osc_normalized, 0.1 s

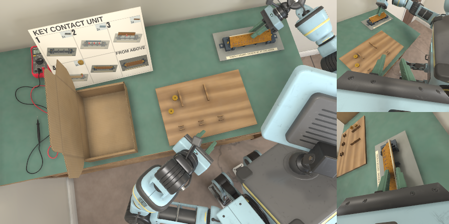R 655 -328 53, 10 73 -68, 90 -36 -26, 18. L 366 186 268, 14 -78 -61, -98 -18 0, 40. Base. Camera 352 355 1049, 20 -14 -97, -55 -83 1

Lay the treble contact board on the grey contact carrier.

[0.000, -0.002, 0.006, 0.000, 0.000, 0.000, 0.98, 0.000, 0.000, 0.000, 0.000, 0.000, 0.000, 0.28, 0.000, 0.000, 0.000]
